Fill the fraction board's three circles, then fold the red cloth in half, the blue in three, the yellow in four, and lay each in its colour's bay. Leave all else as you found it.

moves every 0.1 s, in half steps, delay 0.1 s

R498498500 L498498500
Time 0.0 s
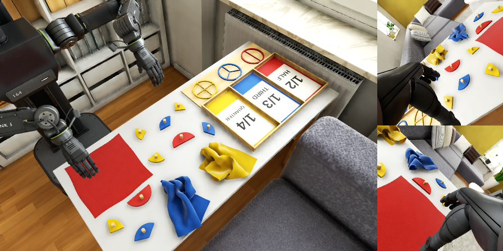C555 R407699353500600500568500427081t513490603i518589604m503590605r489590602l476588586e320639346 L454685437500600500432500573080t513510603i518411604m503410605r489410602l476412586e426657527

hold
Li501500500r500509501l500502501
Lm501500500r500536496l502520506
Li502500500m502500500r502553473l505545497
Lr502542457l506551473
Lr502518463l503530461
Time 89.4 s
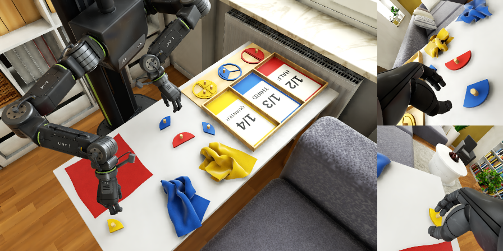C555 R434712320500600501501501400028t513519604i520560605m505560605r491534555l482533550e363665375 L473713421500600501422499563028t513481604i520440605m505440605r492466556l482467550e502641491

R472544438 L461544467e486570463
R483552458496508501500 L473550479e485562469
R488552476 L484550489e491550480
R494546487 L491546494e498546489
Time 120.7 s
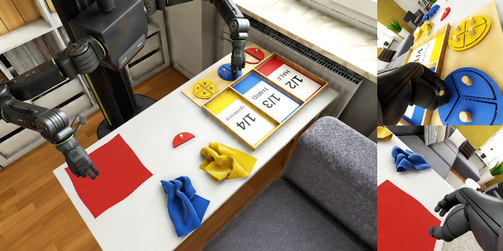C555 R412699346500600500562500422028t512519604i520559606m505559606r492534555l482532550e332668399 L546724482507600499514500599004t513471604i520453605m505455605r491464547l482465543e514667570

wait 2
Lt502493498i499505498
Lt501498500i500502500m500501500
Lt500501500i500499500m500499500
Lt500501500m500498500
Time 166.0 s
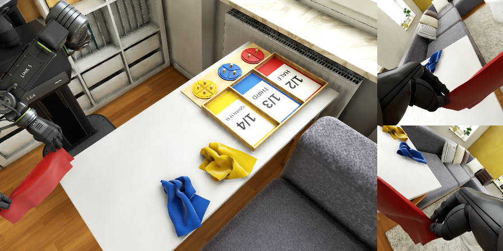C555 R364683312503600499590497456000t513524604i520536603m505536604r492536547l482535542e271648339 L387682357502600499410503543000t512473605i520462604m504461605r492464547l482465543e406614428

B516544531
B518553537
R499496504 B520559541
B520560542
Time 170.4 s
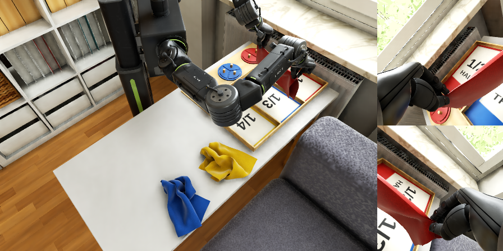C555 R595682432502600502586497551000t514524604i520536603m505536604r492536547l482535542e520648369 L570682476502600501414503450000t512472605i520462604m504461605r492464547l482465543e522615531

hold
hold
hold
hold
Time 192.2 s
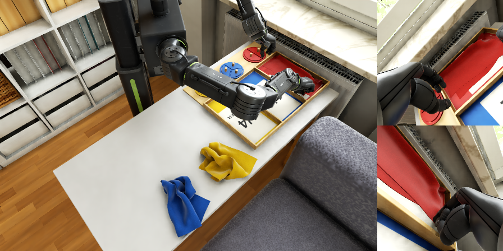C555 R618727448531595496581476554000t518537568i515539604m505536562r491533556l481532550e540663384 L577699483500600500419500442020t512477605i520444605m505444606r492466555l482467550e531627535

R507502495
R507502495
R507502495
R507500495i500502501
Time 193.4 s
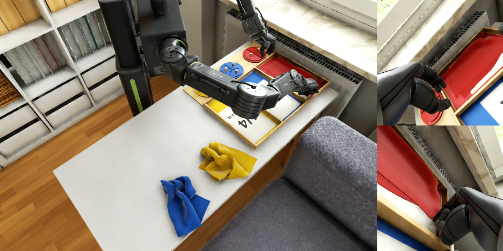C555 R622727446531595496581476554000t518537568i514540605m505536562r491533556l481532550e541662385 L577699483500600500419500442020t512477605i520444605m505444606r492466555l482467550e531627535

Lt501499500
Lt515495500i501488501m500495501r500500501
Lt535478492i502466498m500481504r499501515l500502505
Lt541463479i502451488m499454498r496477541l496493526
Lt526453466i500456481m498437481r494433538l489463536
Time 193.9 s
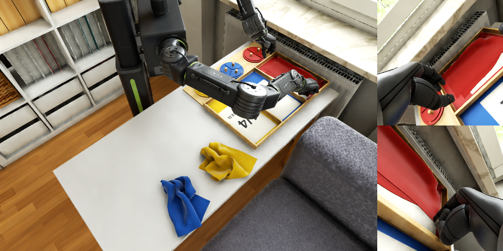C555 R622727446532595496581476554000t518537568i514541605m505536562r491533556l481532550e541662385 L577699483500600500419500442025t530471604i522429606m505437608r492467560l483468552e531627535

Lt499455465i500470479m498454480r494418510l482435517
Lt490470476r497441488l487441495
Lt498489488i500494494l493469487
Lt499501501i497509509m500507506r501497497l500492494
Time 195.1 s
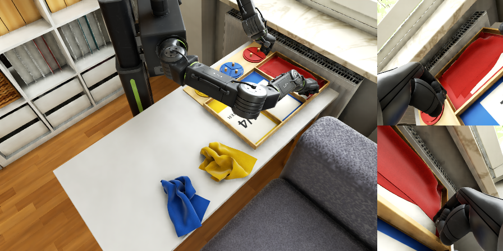C555 R622727446532595496581476554000t518537568i514541605m505536562r491533556l481532550e541662385 L577699483500600500419500442000t520461568i514458605m505463564r492467559l481467552e531627535

L500504502504500499500t499501499l500500499
L502512500509498497500t499501500e500504478
L506526501515496497500e500506457
L510538502521496496500t499500500i500499500e497506438
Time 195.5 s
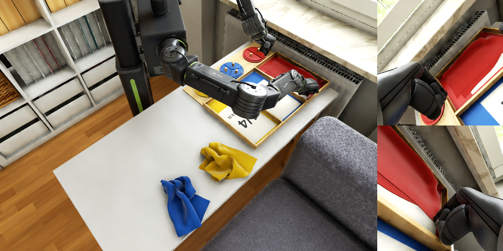C555 R622727446532595496581476554000t518537568i514540605m505536562r491533556l481532550e541662385 L577699483500600501419501442000t519463567i515462604m505463562r492466556l481467550e531627534

L512548500527496495500e496514422
L512552500530494493500i500499500e495520412
L510548500528494493500i499497501e494524418
L508532501519496493500
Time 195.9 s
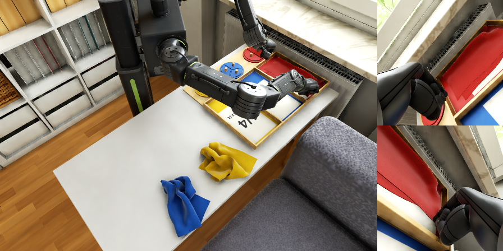C555 R622727446532595496581476553000t518537568i514540605m505536562r491533556l481532550e541663385 L579706483502599513420510440000t518463568i515462604m505463562r492466556l481467550e531629524

Li500499501
L500506502i500499500
Li500499500
hold
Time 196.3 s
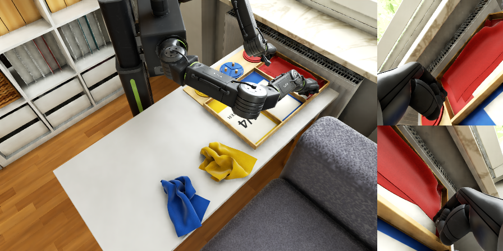C555 R622727446532595496581476554000t518537568i514540605m505536562r491533556l481532550e541662385 L581710483504597522422517440000t518463567i515461604m505463562r492466556l481467550e530631517

hold
L500504502500502500500
L502510502500506500500e507512505
L503522505500510500500e514520515
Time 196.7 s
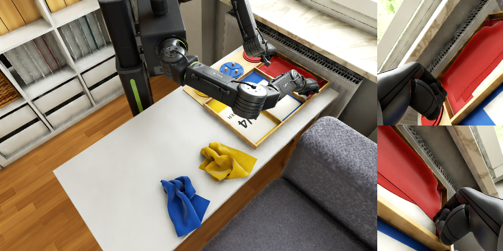C555 R622727446532595496581476554000t518537568i514540605m505536562r491533556l481532550e541662385 L581710483505597522421517441000t518463567i515460604m505463562r492466556l481467550e530631517

L503534507500514500500e520530522
L505544507500518500500e525540529
L505550509500522500500e527544533
L507552507498522498500e526548535
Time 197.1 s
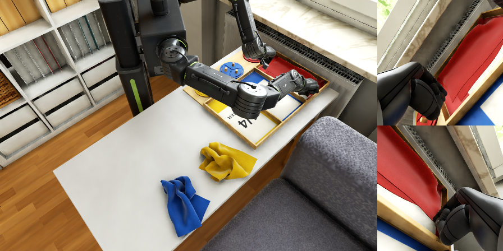C555 R622727446532595496581476554000t518537568i514540605m505536562r491533556l481532550e541662385 L582715484506597522417517447000t518463567i515460604m505463562r492466556l481467550e532634519

L505550509498520498500e524550535
L505540507498516498500e521546530
L503528505500512500500e516538525
L502516502500508500500e509524516
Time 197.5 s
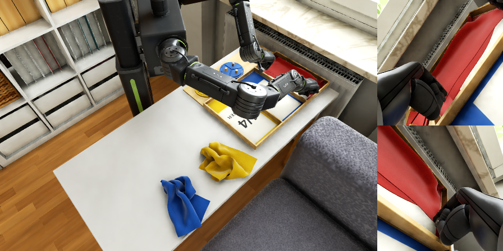C555 R622727446532595496581476554000t518537568i514540605m505536562r491533556l481532550e541662385 L583723485509597521412518455000t518463567i515460604m505463562r492466556l481467550e536641525

L500508502
hold
hold
hold
hold
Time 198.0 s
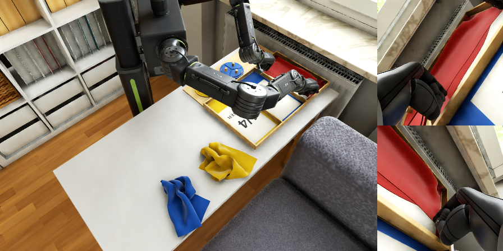C555 R622727446532595496581476554000t518537568i514540605m505536562r491533556l481532550e541663385 L583724485509597520411518458000t518463567i515460604m505463562r492466556l481467550e537644527

hold
L498502502
L498504502
L498508502
L500508502498500500500e505514505
L500508502
L500508502
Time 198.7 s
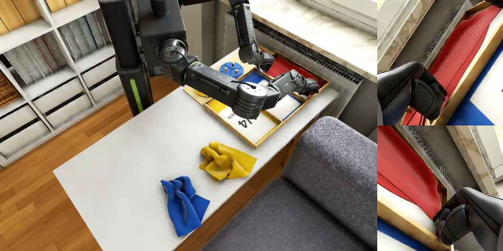C555 R622727446532595496581476554000t518537568i514540605m505536562r491533556l481532550e541662385 L583725485509597520411518458000t518463567i515460604m505463562r492466556l481467550e537645527

hold
L498506500
hold
L498504502
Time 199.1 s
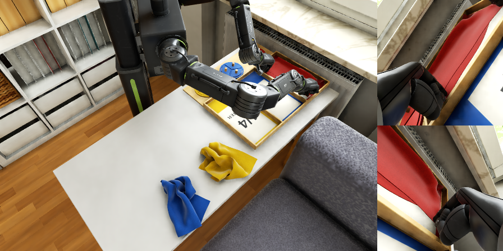C555 R622727446532595496581476554000t518537568i514540605m505536562r491533556l481532550e541662385 L583727485510598520411517457000t518463567i515460604m505463562r492466556l481467550e538646527

L498504502
hold
R498498502 L498498502
Li500501500
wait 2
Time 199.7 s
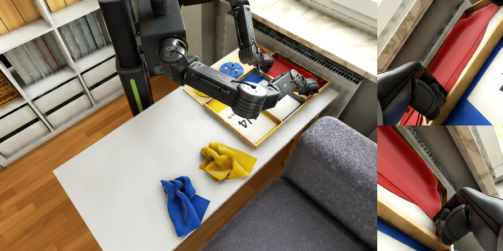C555 R622727446532595496581476554000t518537568i514540605m505536562r491533556l481532550e541662385 L583727485510598520411517457000t518463567i515460604m505463562r492466556l481467550e538646527

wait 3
R500500500 L498500502
hold
R500502500
Li500499500
hold
R498502502 L500502500
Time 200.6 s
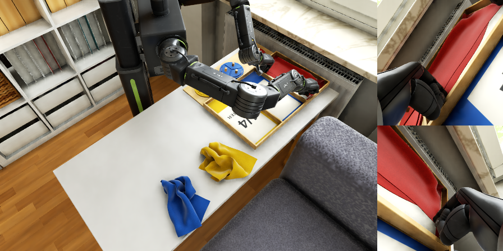C555 R622727446531595496581476554000t518537568i514540605m505536562r491533556l481532550e541662385 L583727485510598520411517457000t518463567i515460604m505463562r492466556l481467550e538646527

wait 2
L498500502
L497500504
L495500505i500501499
L495502507i500502499
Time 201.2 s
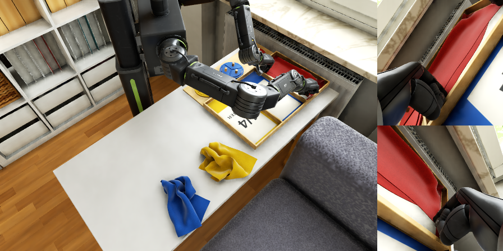C555 R622727446532595496581476554000t518537568i514540605m505536562r491533556l481532550e541662385 L583727485510598520411517457000t518463567i515460604m505463562r492466556l481467550e538646527

L492500509i500503499
L492500509i500503499
L492500509i501504498
R498500500 L494498509i501504498
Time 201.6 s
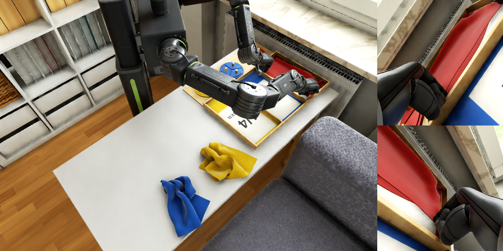C555 R622727446532595496581476554000t518537568i514540605m505536562r491533556l481532550e541662385 L582727486510598520411517457000t518463567i515462603m505463562r492466556l481467550e538646528

L494498509
L494498509i500503499
L492500509i499497502
L492500509i499494503
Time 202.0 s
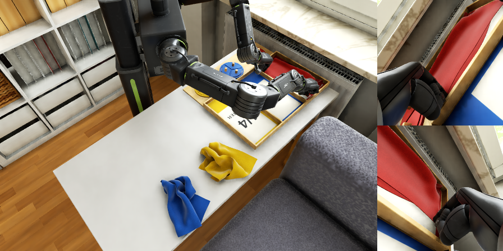C555 R622727446531595496581476554000t518537568i514540605m505536562r491533556l481532550e541662385 L581727487510598520411517457000t518463567i516467601m505463562r492466556l481467550e538646529

R498502502 L492500509i499494503
L492502509
L494502509i499496501
L495500507
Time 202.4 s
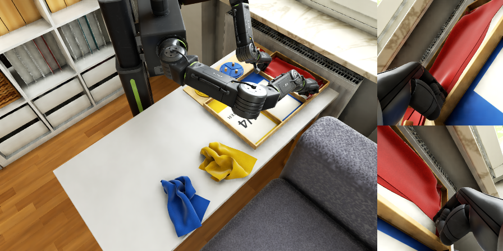C555 R622727446532595496581476554000t518537568i514540605m505536562r491533556l481532550e541662385 L581727489510598520411517458000t518463567i515461604m505463562r492466556l481467550e538645530

Ri500499499
hold
Li499496501
hold
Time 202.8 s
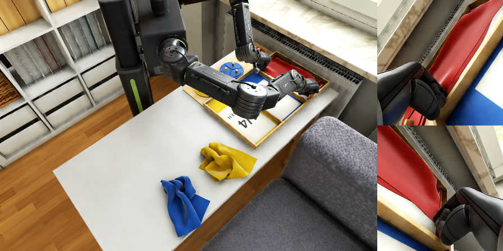C555 R622727446532595496581476554000t518537568i514541604m505536562r491533556l481532550e541662385 L580727489510598520411517457000t518463567i515461604m505463562r492466556l481467550e538645531

Ri500499500
Ri500498499
Ri500498500 Li499496501
R498500502i501496499 L498498502
R498498502 L498496502i499495501
R498492500i500498499 L498492502
R496486499 L498486502e497488495
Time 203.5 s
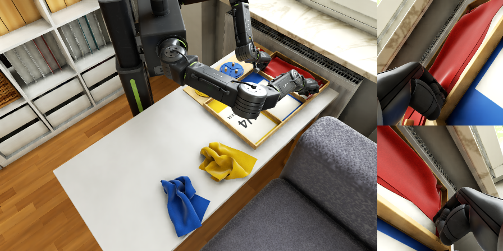C555 R622727446532595496581476554000t518537568i515539604m505536562r491533556l481532550e541662385 L580727489510598520411517457000t518463567i515460604m505463562r492466556l481467550e538645531

R496480501i500501500 L496480499i500497501e495484495
R494476501 L496478499i500499500e495482495
R494474501i500502501 L496476499i500501500e494482497
R494474501 L496474499
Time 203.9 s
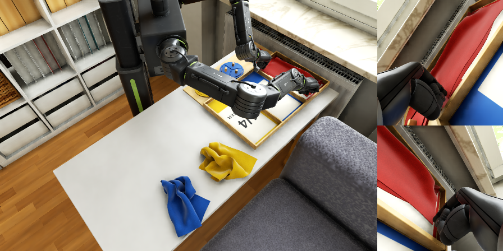C555 R622725446531595496581476554000t518537568i515539604m505536562r491533556l481532550e540661385 L580725489510598520411517457000t518463567i515460605m505463562r492466556l481467550e537643531

R490470498501500504500 L496470497498498502500i500499500
R484462497501500508500 L497462495496496501500
R475452493501498514500 L495454493491494503500e492474509
R469444490503498519500 L496448489487494504500i500501500e490470510
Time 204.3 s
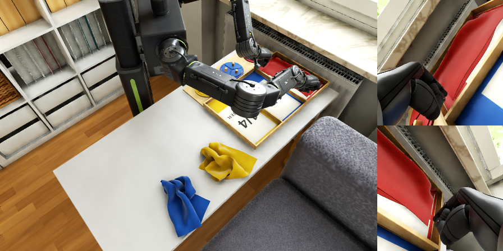C555 R620721446530595496581477553000t518537568i515540605m505536562r491533556l481532550e539659384 L580721488509598519411517457000t518463567i515460604m505463562r492466556l481467550e536640531

R463440489502498523500 L496442489485492505500
R461438489502498525500 L494440487484492507500i500501500
R459438489502498525500 L496438487484490507500i500499500e489472516
R459438489504498525500 L494440487484490507500e488472512
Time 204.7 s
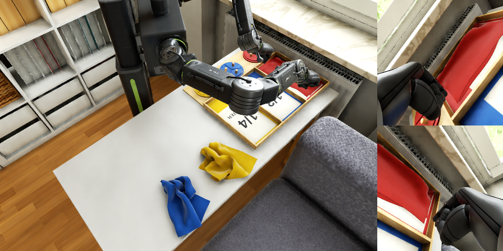C555 R615713444520598497583485554000t518537568i515540605m505536562r491533556l481532550e536652382 L579713486506599513413511452000t518463567i515461604m505463562r492466556l481467550e535635533

R459440489504498525500 L496442487485490505500e488472510
R461442491504496525500 L496444489485490505500i500499501e488474510
R467450492502498521500 L497452491487492506500i500499500e490480508
R474462495501498516500 L497462493489494504500i500499500
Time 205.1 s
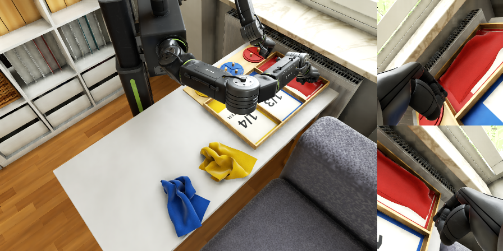C555 R610705442509600499584493554000t518537568i515540605m505536562r491533556l481532550e533648379 L579705484502600506415505448000t518463568i515462604m505463562r492466556l481467550e533630535

R482476497 Li499498501
L496486497
hold
R498496502500500502500 L498496502i500501500
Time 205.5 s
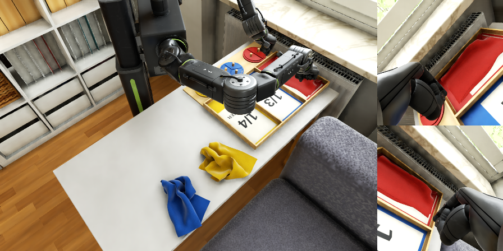C555 R606699441501600500583499555000t518537568i515540605m505536562r491533556l481532550e531647378 L578699483500600500417500445000t518463567i514459605m505463562r492466556l481467550e532628536

hold
hold
R498498502
hold
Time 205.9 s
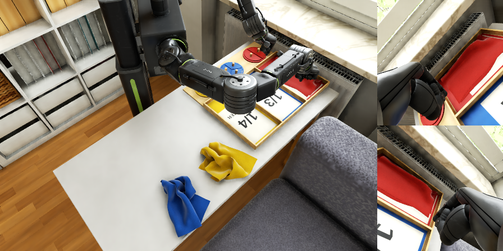C555 R606699441500600500583500555000t518537568i515540605m505536562r491533556l481532550e531647378 L578699483500600500417500445000t518463567i515461604m505463562r492466556l481467550e532628536

B499499497
B496496489
B492493479
B489490469
B485486459
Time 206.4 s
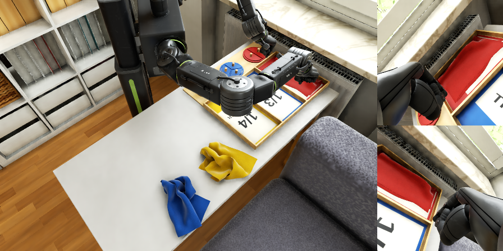C555 R604699435500600500585501553000t518537568i515540605m505536562r491533556l481532550e527647374 L577699478500600500415500447000t518463567i515461604m505463562r492466556l481467550e532628532

B481483449
B478481441
B476479434
B473477428
